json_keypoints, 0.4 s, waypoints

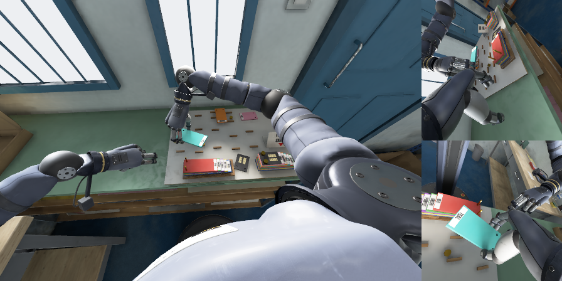R 490 -65 130, 3 -3 -100, -68 74 -4, 52, tips 15 12 124, 24 79 125, 6 79 125, -10 42 56, -22 41 51. L 437 119 109, 38 -11 -92, 10 99 -8, 72, tips 15 -3 124, 24 -90 125, 6 -90 126, -10 -40 66, -21 -39 60. Base. Head -23 55. Camera 117 -28 598, 53 -22 -82, -39 -92 0
{"right": {"points": [486.3, -62.1, 250.2, 514.1, -91.7, 131.7, 465.7, -38.9, 128.9], "thumb": [15.2, 12.4, 124.5], "index": [23.6, 79.1, 125.2], "middle": [5.7, 79.2, 125.0], "ring": [-10.0, 42.3, 56.1], "little": [-21.7, 41.4, 50.8]}, "left": {"points": [392.2, 132.6, 219.7, 441.9, 164.8, 105.7, 433.1, 73.9, 113.0], "thumb": [14.5, -3.1, 124.4], "index": [23.8, -89.5, 125.3], "middle": [6.1, -89.8, 125.5], "ring": [-9.8, -40.1, 65.8], "little": [-21.5, -38.7, 59.7]}, "base": [0.0, 0.0, 0.000], "head": [-0.399, 0.958]}

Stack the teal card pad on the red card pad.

{"right": {"points": [388.5, -45.9, 242.5, 411.4, -56.5, 121.8, 357.2, -38.1, 123.5], "thumb": [18.2, 50.0, 114.8], "index": [22.2, 60.2, 121.3], "middle": [5.3, 61.3, 120.0], "ring": [-10.1, 42.5, 55.8], "little": [-21.4, 41.4, 50.7]}, "left": {"points": [391.9, 132.6, 219.3, 441.7, 164.8, 105.4, 432.8, 73.9, 112.6], "thumb": [14.6, -3.4, 124.4], "index": [23.7, -89.6, 125.3], "middle": [6.0, -89.9, 125.5], "ring": [-9.8, -40.1, 65.5], "little": [-21.3, -38.7, 59.7]}, "base": [0.0, 0.0, -0.001]}
